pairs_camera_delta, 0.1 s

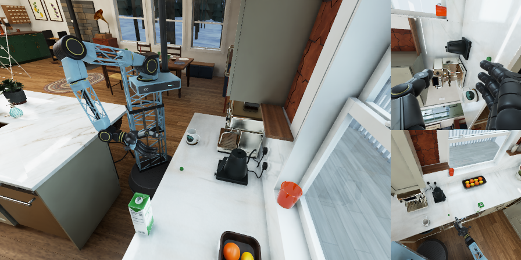R -242 86 1065, 96 23 13, -26 79 56, 106, tips 0 -65 176, 30 63 178, 0 63 178, -30 63 178. Camera 897, 4 -83 -56

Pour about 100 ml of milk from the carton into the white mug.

position x=-18 y=+21 z=-35 rotation rx=-8.9 ry=-1.6 rz=+0.4 grip=+1 thumb thumb_x=+0 thumb_y=+0 thumb_z=+0 index index_x=+0 index_y=+0 index_z=+0 middle middle_x=+0 middle_y=+0 middle_z=+0 ring ring_x=+0 ring_y=+1 ring_z=+0
